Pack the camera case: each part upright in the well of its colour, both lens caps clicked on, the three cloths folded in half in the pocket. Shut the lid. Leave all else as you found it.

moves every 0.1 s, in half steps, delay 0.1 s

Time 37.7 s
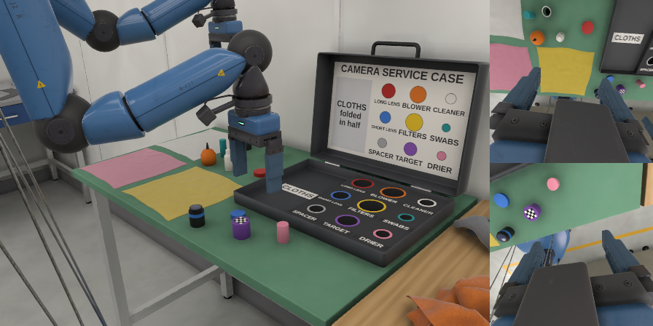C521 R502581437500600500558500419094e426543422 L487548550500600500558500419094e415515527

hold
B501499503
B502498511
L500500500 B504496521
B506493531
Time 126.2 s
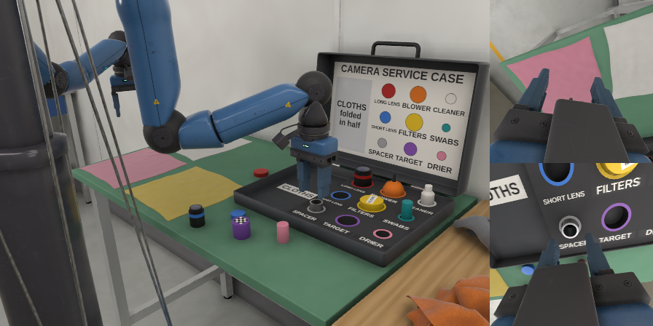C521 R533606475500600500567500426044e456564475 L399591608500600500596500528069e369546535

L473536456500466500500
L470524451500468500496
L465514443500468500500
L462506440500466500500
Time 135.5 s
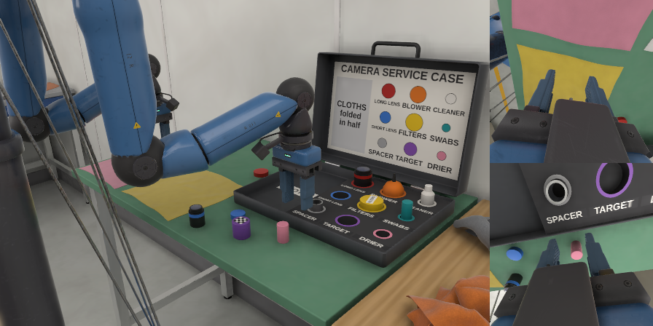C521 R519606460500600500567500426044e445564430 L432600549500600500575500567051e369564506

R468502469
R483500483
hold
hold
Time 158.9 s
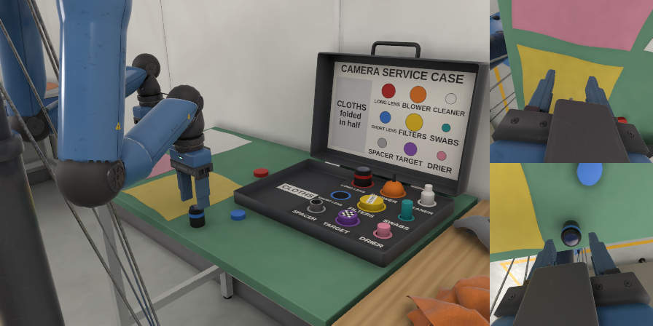C521 R466612477500600500567500425051e440558402 L432600549500600500575500567051e369564506

R500528500
R500514500
R500504500
hold
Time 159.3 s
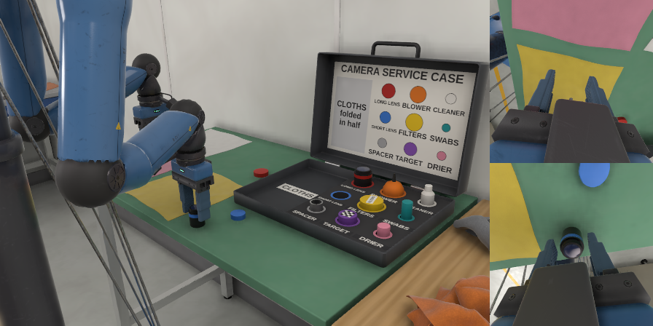C521 R466617477500600500567500425051e440558402 L432600549500600500575500567051e369563506

hold
R500500500500500500460
R500500500500500500460
R500500500500500500460
hold
R500498500500500500464
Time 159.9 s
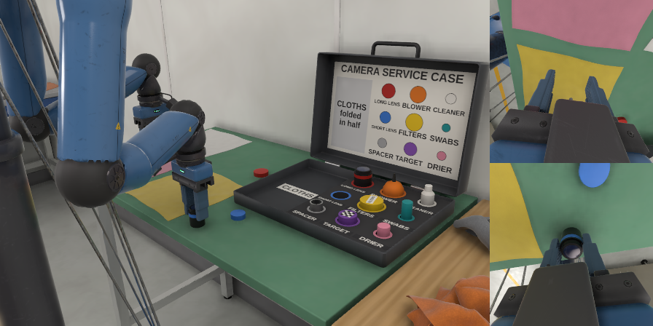C521 R466617477500600500567500425035e440558402 L432600549500600500575500567051e369563506

hold
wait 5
R500482500
R504462499500498500500
R519446503
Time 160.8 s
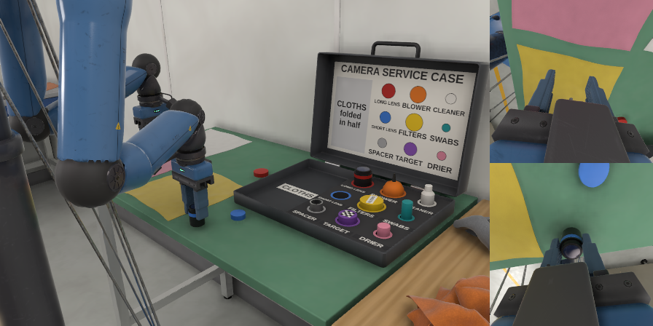C521 R466614477500600500567500426035e439558402 L432600549500600500575500567051e369563506

R538440509
R560456515
R577480518
R585492521
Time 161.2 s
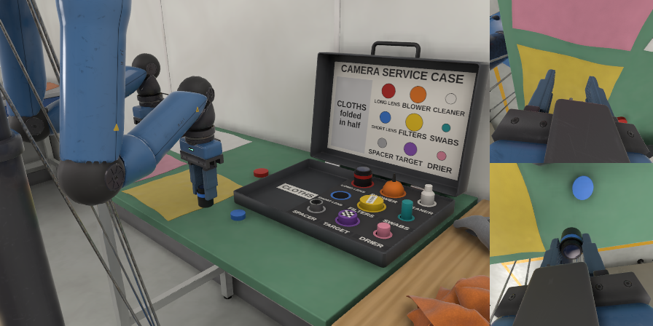C521 R476604480499600501567501426035e439561413 L432600549500600500575500567051e369564506

R586496523
R586498523
R585498521
R583498521
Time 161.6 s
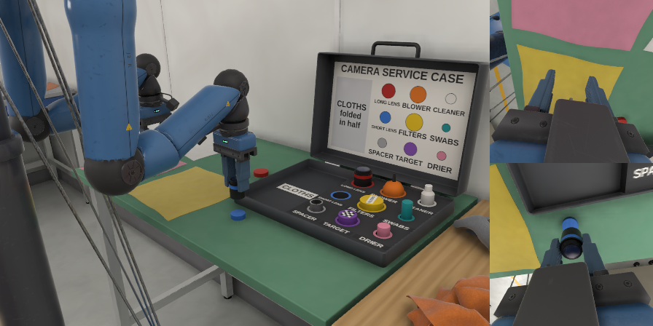C521 R495603485499600500567501426035e446564427 L432600549500600500575500567051e369564506

R583498521
R583496521
R583496521
R583498521
